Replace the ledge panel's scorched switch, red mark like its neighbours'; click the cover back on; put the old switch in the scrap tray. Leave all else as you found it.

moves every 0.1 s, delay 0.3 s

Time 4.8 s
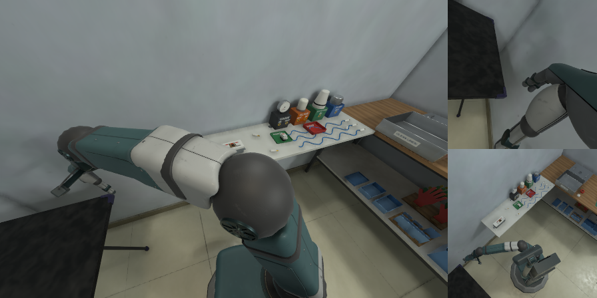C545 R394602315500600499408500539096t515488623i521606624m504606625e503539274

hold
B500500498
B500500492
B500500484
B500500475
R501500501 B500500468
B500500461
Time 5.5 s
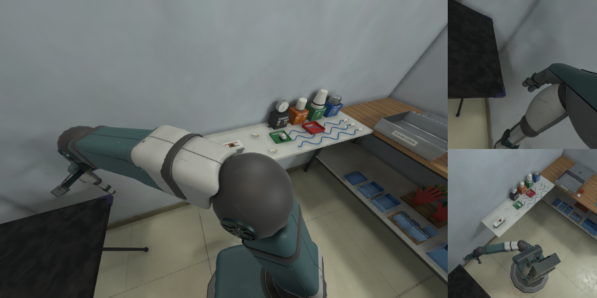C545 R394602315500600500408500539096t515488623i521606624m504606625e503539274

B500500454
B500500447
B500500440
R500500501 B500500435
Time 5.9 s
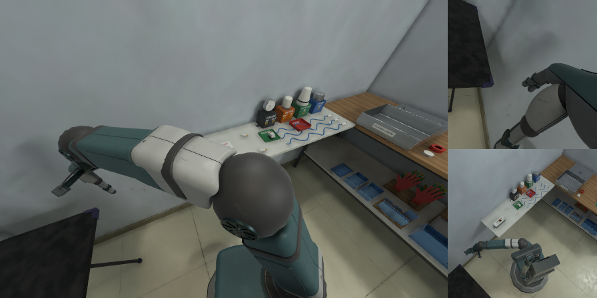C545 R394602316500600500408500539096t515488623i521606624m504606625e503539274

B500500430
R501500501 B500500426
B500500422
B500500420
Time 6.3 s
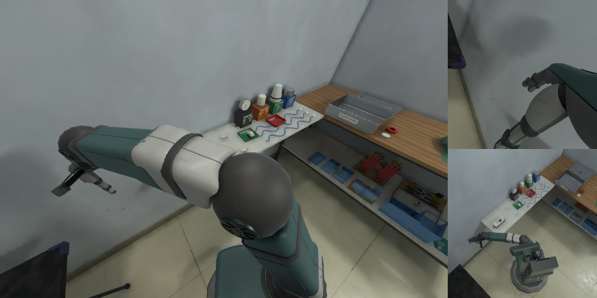C545 R394602316500600500408500539096t515488623i521606624m504606625e503539274

B500500417
B500500416
B500500415
B500500415
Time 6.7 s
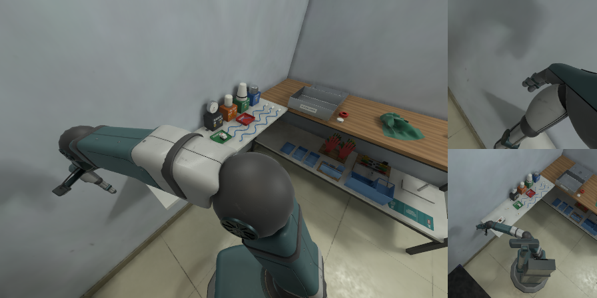C545 R394602316500600500408500539096t515488623i521606624m504606625e502539273

B500500415
B500500416
B500500419
B500500423
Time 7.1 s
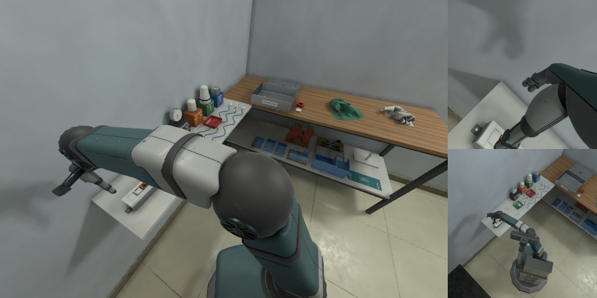C545 R394602316500600500408500539096t515488623i521606624m504606625e503539274

B500500427
B500500431
B500500436
R500499500 B500500442
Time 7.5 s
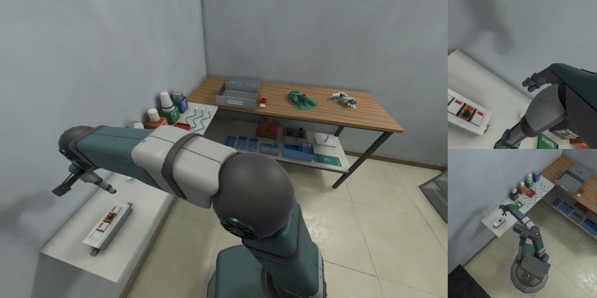C545 R394602316500600500408500539096t515488623i521606624m504606625e502539273

B500500448
B500500455
R500500500 B500500462
B500500470
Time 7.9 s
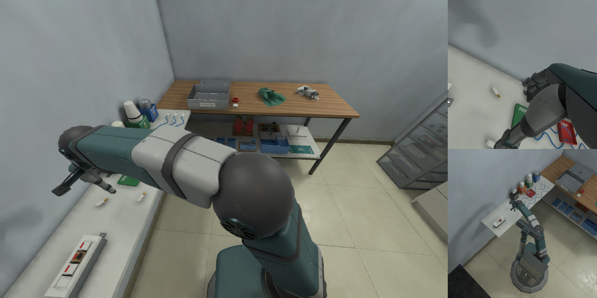C545 R394602316500600500408500539096t515488623i521606624m504606625e503539274

R500500499 B500500477
B500500485
R500500499
B503500499
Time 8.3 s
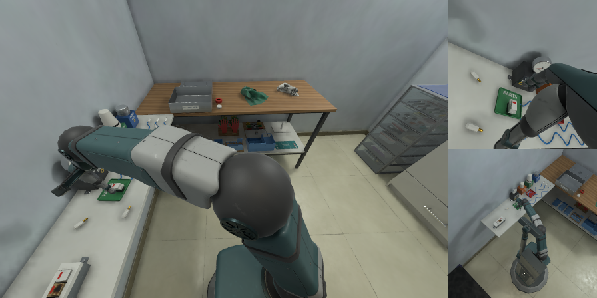C545 R394602315500600499408500539096t515488623i521606624m504606625e503539274

B509500501
B517500500
B526500500
B533500500
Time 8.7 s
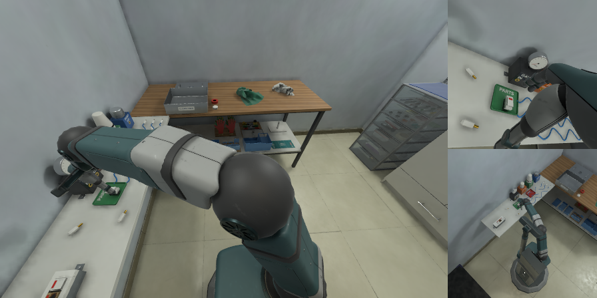C545 R394602315500600500408500539096t515488623i521606624m504606625e503539274

B540500501
B547500501
B553500501
B558500500
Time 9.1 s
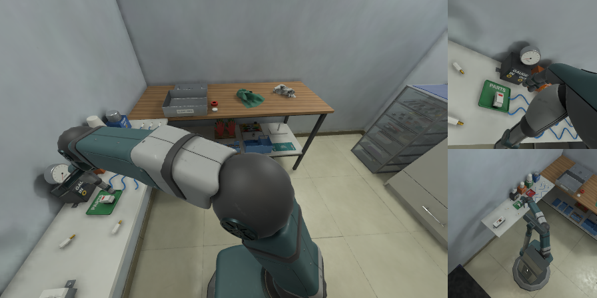C545 R394602315500600500408500539096t515488623i521606624m504606625e503539272

B562500500
B566500500
B570500500
B572500501
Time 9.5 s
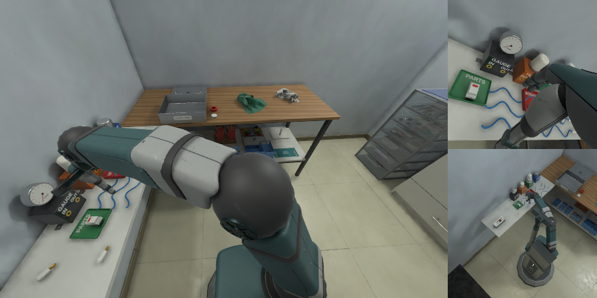C545 R394602315500600500408500539096t515488623i521606624m504606625e503539271

B573500501
B573500501
B573500500
B571500500
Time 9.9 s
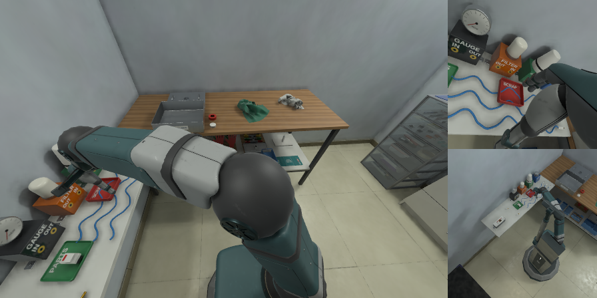C545 R394602315500600499408500539096t515488623i521606624m504606625e503539270

B569500500
B565500501
B561500501
B556500500
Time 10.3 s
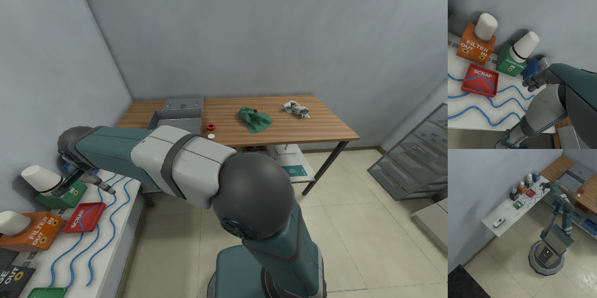C545 R394602315500600499408500539096t515488623i521606624m504606625e503539274

B551500500
B545500500
B538500500
B531500500
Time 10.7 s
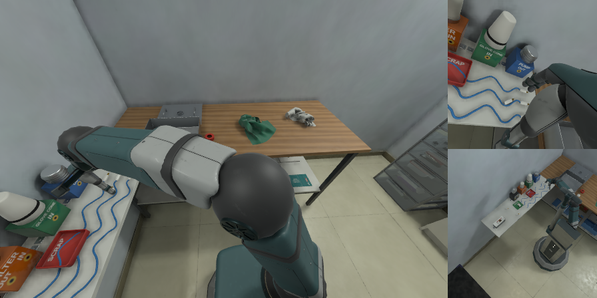C545 R394602315500600499408500539096t515488623i521606624m504606625e503539271

B524500500
B516500500
B508500500
B502500503
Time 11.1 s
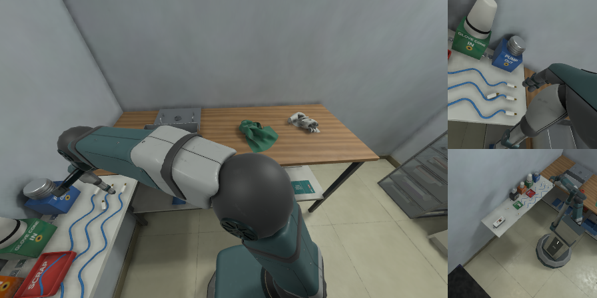C545 R393602315500600499408500539096t515488623i521606624m504606625e503539273

B499500508
B499500516
B500500524
B500500531
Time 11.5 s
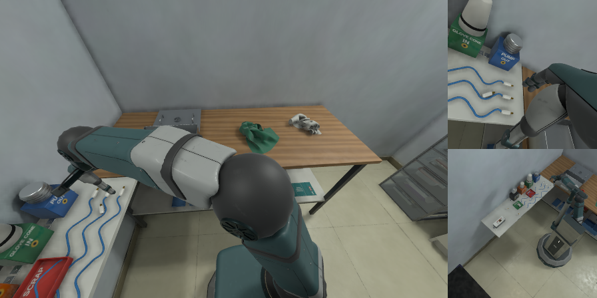C545 R393602315500600499408500539096t515488623i521606624m504606625e503539274

R500500499 B500500538
B500500544
B500500551
R500499500 B500500557
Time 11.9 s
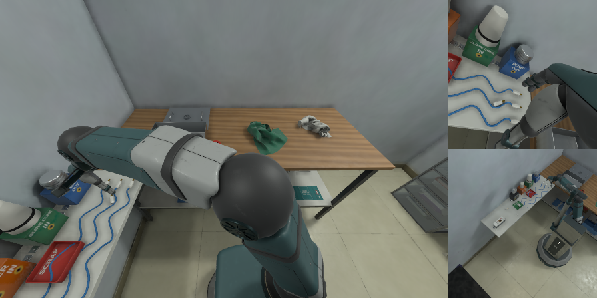C545 R394602315500600499408500539096t515488623i521606624m504606625e503539274

B500500562
B500500567
R500500500 B500500571
R500500499 B500500576
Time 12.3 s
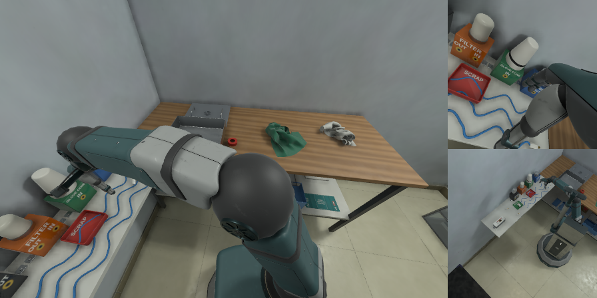C545 R393602315500600499408500539096t515488623i521606624m504606625e504539274

B500500579
B500500582
B500500584
B500500585
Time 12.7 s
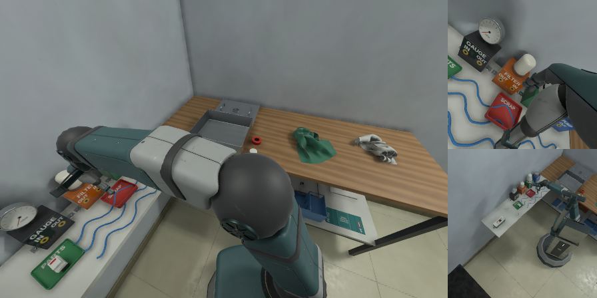C545 R393602315500600499408500539096t515488623i521606624m504606625e503539274

B500500586
B500500586
R500500499 B500500586
B500500584
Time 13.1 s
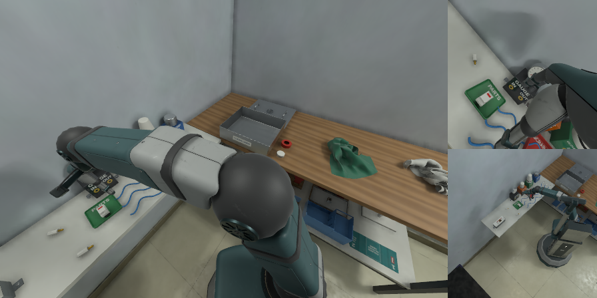C545 R393602315500600499408500539096t515488623i521606624m504606625e503539274

B500500582
B500500580
B500500577
B500500572
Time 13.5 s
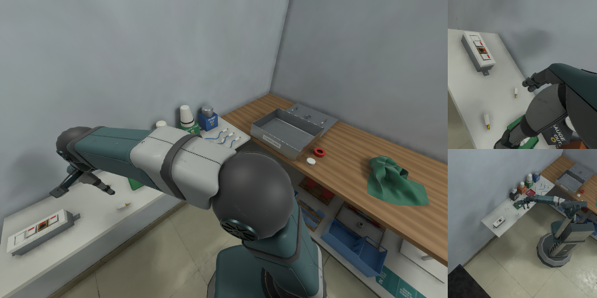C545 R393602315500600499408500539096t515488623i521606624m504606625e503539274

B500500568
B500500562
R500500501 B500500557
B500500552
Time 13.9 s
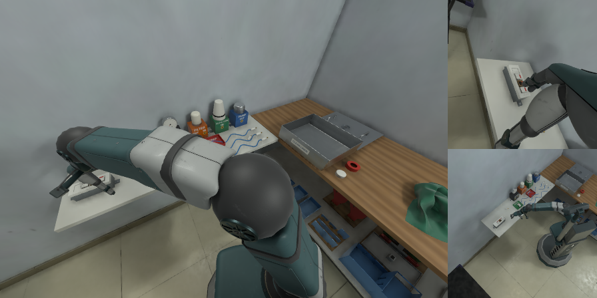C545 R393602315500600499408500539096t515488623i521606624m504606625e504539274

B500500546
R501499500 B500500539
B500500531
B500500524
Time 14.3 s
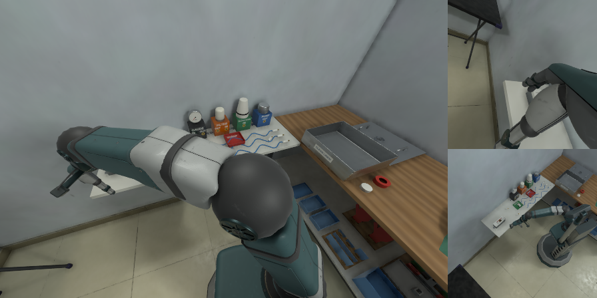C545 R393602315500600499408500539096t515488623i521606624m504606625e503539274

B500500517
R500500501 B500500509
hold
hold
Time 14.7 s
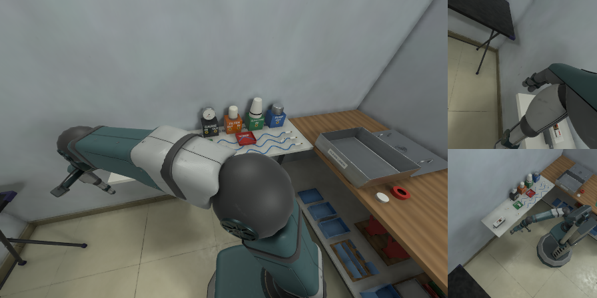C545 R394602315500600499408500539096t515488623i521606624m504606625e503539274

hold
hold
Rm500499500
Ri498500500m500488501
Ri496500500m500457488
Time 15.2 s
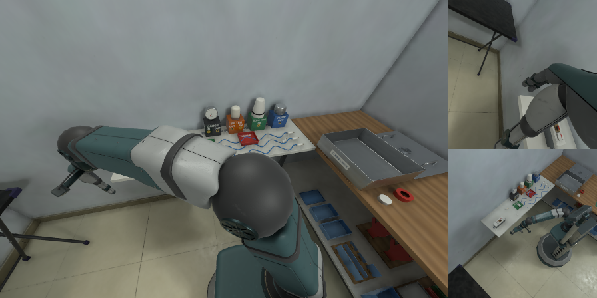C545 R393602315500600499408500539096t515488623i521606624m504606625e503539274

Ri495500500m501443464
Rm502458455
Ri498500500m502481466
Rm501495486
Rm500498493
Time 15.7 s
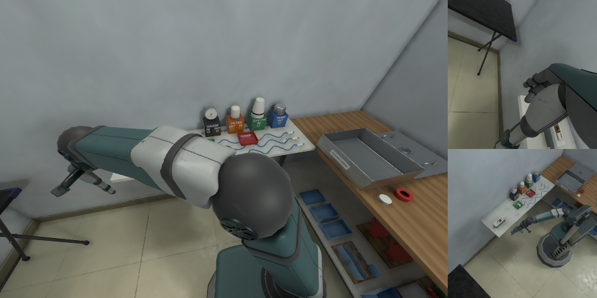C545 R393602315500600499408500539076t515488623i517605624m505553601e503539274

Rm500500495
R500501502500501501500t500510501i500491501
R500502506501503504500t500510503i500490503m500500498
R500504511501505508500t500505501i500495501m500499500
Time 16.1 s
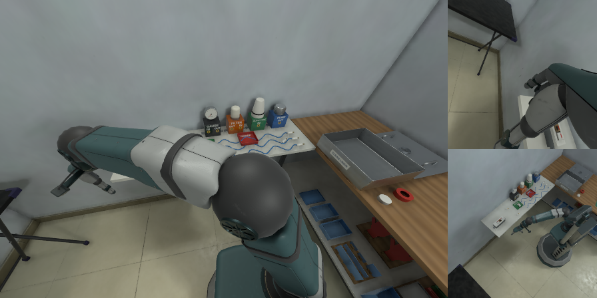C545 R393602315500600499408500539072t515488623i516605624m506544576e503539274

R501506516501507512500t500512502i500487502m500500499
R501507520502508515500t501530501i501470500m500500497
R501507522502509516500t502546496i503455495m500500497
R501508523502509516500t500490498i500512498m500500502
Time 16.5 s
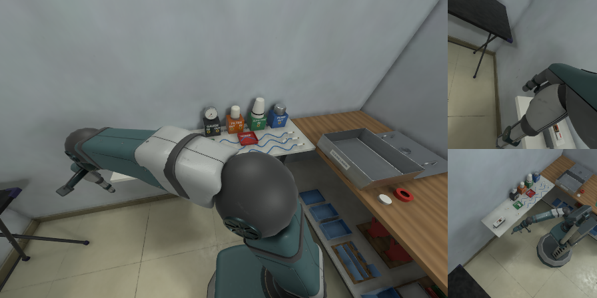C545 R393604319492600500411492544059t515496625i516596626m506543574e505538274

R501508524502508516500t499478498i498525499m500500502
R502508524502508517500t499470498i498531499m500500502
R502509523502508517500
R501509524502507517500t500494499
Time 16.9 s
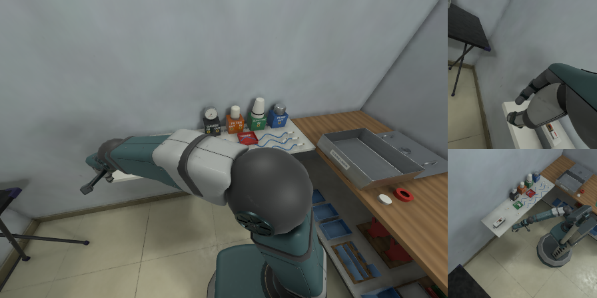C545 R392607328469595505421471554027t516518627i516576627m506543573e508537275

R500510525502507517500i500501500
R500511529500508516500
R500513535497509515500
R499514541494509513500
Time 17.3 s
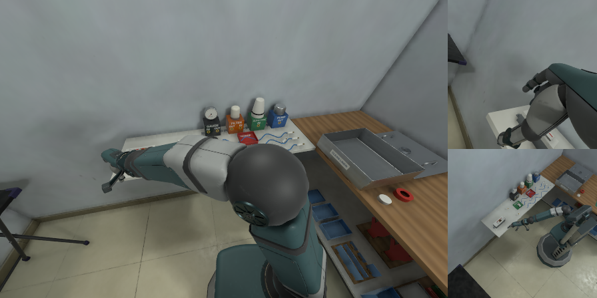C545 R392610338448584512437452561057t515498624i515596625m506543574e506539278

R498514544490510509500
R497512544487510504500
R498510540485509499500
R498508536485508496500
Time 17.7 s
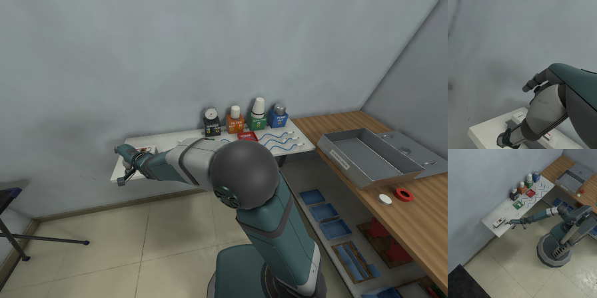C545 R390615353434573515456446571057t515497624i515596625m506543574e499545287

R499507533485508495500
R498508532484508494500
R498509532484508494500
R498509531486508494500
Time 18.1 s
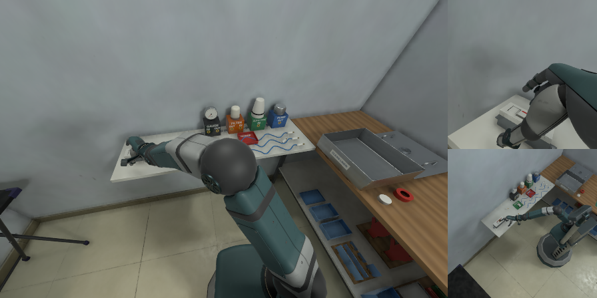C545 R389619369437577507465464587057t515497624i515596625m506543574e495551294

R499509529487507494500
R499508525488507495500
R499506518491506497500
R500504511495503498500
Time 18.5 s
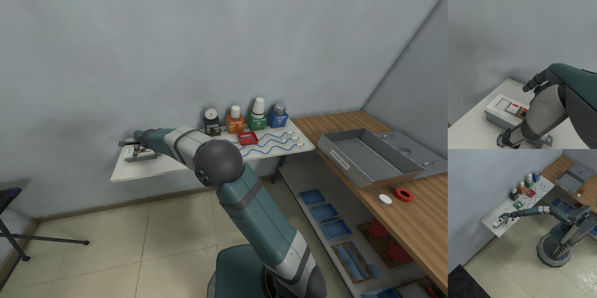C545 R388624381444583495474487596057t515497624i515596625m506543574e490560302

hold
R501500502
hold
hold
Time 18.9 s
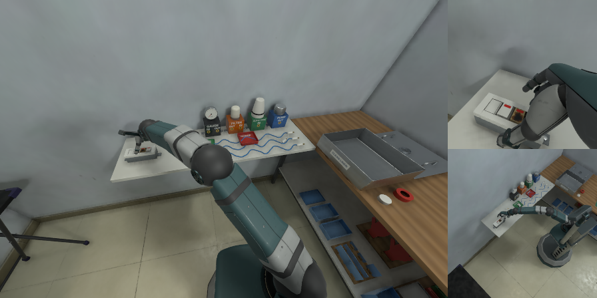C545 R387626388447584489480500598057t515497624i515596625m506543574e487567306

R497507503t500506500i500495500
R493514505
R491520506t500506500i500495500
R492520506t500506500i500495500
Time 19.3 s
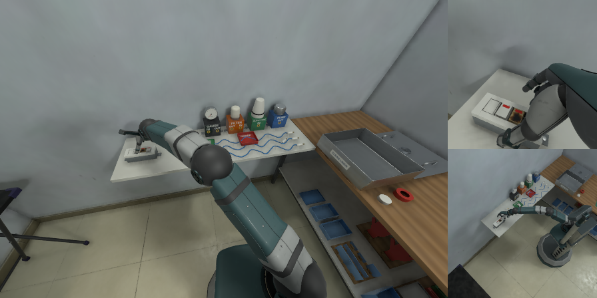C545 R387626388447584490480499598057t515498624i515596625m506543574e487567307

R494518505t500506500i500495500
R496517503t500505500i500495500
R498514501t500505500i500495500
R500512500t500505500i500495500
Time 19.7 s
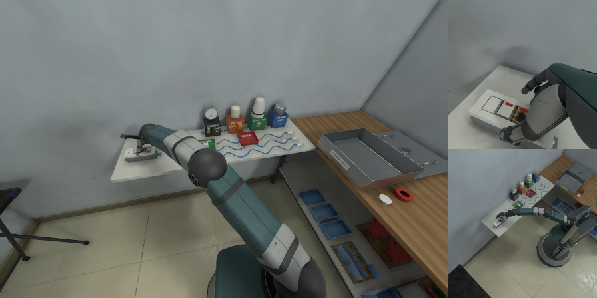C545 R384635391447584489480500598044t515507624i515588625m506543574e484575310

Rt500504500i500495500
Rt500499500i500495500
R500500500t499500500i500499500
Rt500517498i501484498m500500499
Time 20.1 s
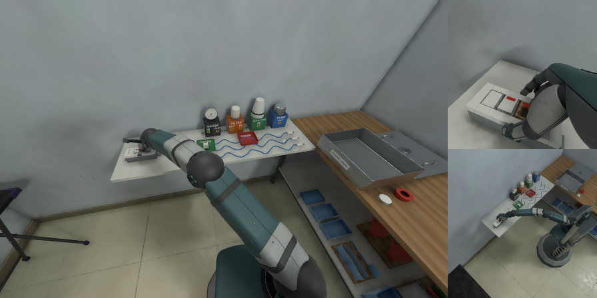C545 R383640391447584489480500598037t516511624i515582625m506543574e483577311

R500500500t502535493i503468492m500500497
Rt504545486i505457485
Rm500500497
Rt504546485i505456484m500500497
R499499500500500500500m500500497
